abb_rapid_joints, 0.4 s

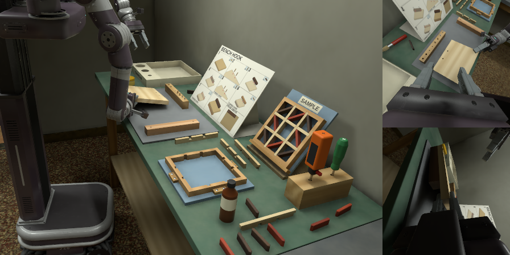R joints 25 94 43 51 -95 -79 -92, 344 -81 67, 30 94 -18, 16 13 98, 18. L joints 24 6 80 83 -91 -42 -163, 383 168 239, 37 -56 -74, -82 -58 2, 60. Torso joints 908. Base. Camera 323 -1449 637, 18 87 -45, 98 -17 6
T_ROB_R: MoveAbsJ [25.0,94.0,43.0,51.1,-95.5,-78.9,-91.9], vmax, fine, tool0;
T_ROB_R: g_MoveTo 17.9;
T_ROB_L: MoveAbsJ [24.0,6.4,80.1,83.4,-91.5,-41.9,-163.0], vmax, fine, tool0;
T_ROB_L: g_MoveTo 59.7;
Set_torso [907.8];
Set_base [0.0,0.0,0.0];

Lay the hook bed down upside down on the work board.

T_ROB_R: MoveAbsJ [25.0,93.7,43.4,51.3,-95.1,-78.7,-92.8], vmax, fine, tool0;
T_ROB_R: g_MoveTo 0.4;
T_ROB_L: MoveAbsJ [23.7,6.4,79.6,83.3,-92.6,-41.0,-163.2], vmax, fine, tool0;
Set_base [0.0,-0.2,0.0];
